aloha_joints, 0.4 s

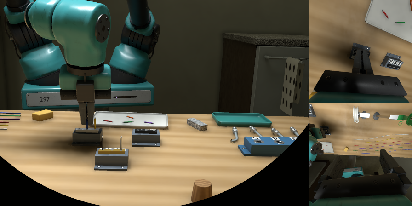R joints -8 27 82 -21 75 14, 643 -309 1145, 0 0 -100, 0 -100 0, 94. L joints -26 65 67 -13 71 -151, 678 -57 873, -25 3 -97, 11 99 1, 2. Camera 1346 -107 1067, -93 27 -24, 27 96 3
[-0.459, 1.139, 1.176, -0.229, 1.241, -2.627, 0.02, -0.135, 0.470, 1.436, -0.360, 1.302, 0.243, 1.00]

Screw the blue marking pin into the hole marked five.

[-0.467, 1.141, 1.185, -0.277, 1.255, -2.793, 0.00, -0.135, 0.470, 1.436, -0.360, 1.302, 0.243, 1.00]
